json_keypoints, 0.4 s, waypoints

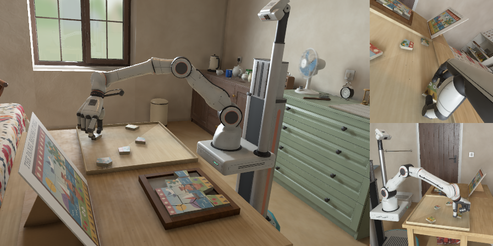R 728 -145 17, 2 2 -100, 51 86 3, 29, tips 23 32 155, 24 102 157, 8 62 106, -14 57 94, -30 56 85. Base. Camera 939 1238 529, -43 -86 -30, -90 43 7
{"arm": {"points": [725.5, -148.0, 136.8, 715.2, -166.2, 16.2, 739.9, -124.1, 17.6], "thumb": [23.3, 31.7, 154.7], "index": [23.7, 101.7, 156.8], "middle": [8.5, 62.1, 105.5], "ring": [-14.0, 57.0, 93.7], "little": [-30.4, 55.6, 84.8]}, "base": [0.0, 0.0, 0.000]}

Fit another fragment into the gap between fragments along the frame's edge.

{"arm": {"points": [725.5, -148.4, 135.1, 716.6, -163.9, 14.5, 738.2, -127.1, 15.7], "thumb": [24.3, 39.7, 154.8], "index": [23.6, 96.7, 156.8], "middle": [8.3, 62.2, 105.0], "ring": [-13.7, 56.8, 93.7], "little": [-29.5, 55.6, 84.8]}}
